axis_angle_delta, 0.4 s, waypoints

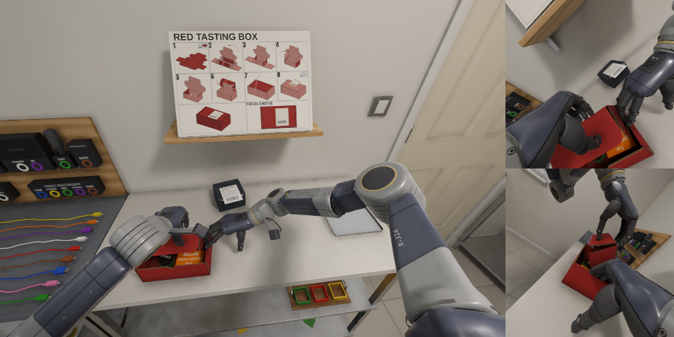R 515 35 885, -9 37 -92, 1 93 37, 96, tips 15 -9 124, 21 102 125, 4 103 125, -13 101 122, -28 100 105. L 507 147 983, 19 -1 -98, -98 2 -19, 39, tips 15 -19 125, 21 -73 125, 4 -74 125, -13 -73 122, -27 -76 109. Base. Head -7 36. Camera 115 -10 1477, 81 -10 -58, -12 -99 0

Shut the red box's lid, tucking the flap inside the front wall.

right position: -0.2 -0.6 -2.2; rotation: -0.99 0.14 -0.02 4.8; gripper: 8.2; thumb: 0.0 0.0 0.0; index: -0.1 -1.2 0.2; middle: -0.1 -2.0 0.2; ring: 0.0 -0.8 0.1; little: -0.1 0.2 -0.1
left position: -0.2 0.0 -0.8; rotation: 0.02 -1.00 -0.02 1.9; gripper: 3.8; thumb: -0.1 -0.1 -0.1; index: 0.0 -0.1 0.0; middle: 0.0 -0.1 0.1; ring: 0.0 0.0 0.0; little: -0.1 0.0 0.0
base: 0.0 0.0 0.0
